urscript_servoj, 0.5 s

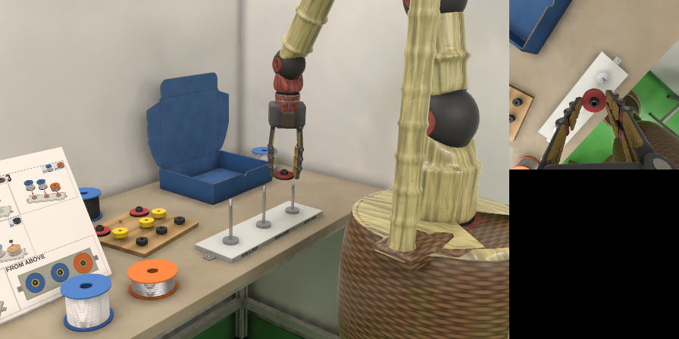R joints 5 12 22 114 0 31 -147, 501 -44 149, 3 -1 -100, -61 -79 -1, 50. Torso joints 243. Base. Camera -512 947 596, 72 -63 -30, -66 -76 1
servoj([0.0920, 0.2047, 0.3855, 1.9869, -0.0060, 0.5339, -2.5682])
rq_move(159)
set_torso([0.243])
set_base([0.000, 0.000, 0.0000])

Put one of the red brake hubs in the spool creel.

servoj([0.1533, 0.2046, 0.3901, 1.9954, 0.0079, 0.5528, -2.6151])
rq_move(180)
set_base([0.000, 0.000, -0.0001])
